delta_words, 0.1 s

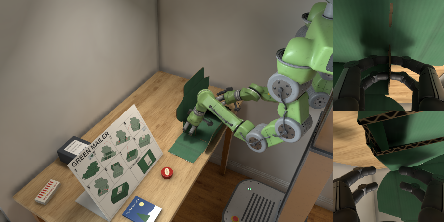R 265 942 1267, -69 53 49, -63 -11 -77, 42, tips 18 -31 131, 18 27 128, -18 31 131, -18 -31 131. L 110 1006 1078, -26 95 15, -52 0 -86, 0, tips 18 8 129, 18 -6 129, -18 -6 129, -18 9 129. Base. Camera 1042, -1 63 78, 100 1 0

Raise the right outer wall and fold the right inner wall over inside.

R left 18 down 9 away 6 tipaway 2 ccw 2 tipleft 3 open 8t500500500i500509504m500500500r500500500 L right 1 down 2 tipaway 0t500489492i500519486m500517486r500479486 B500500500
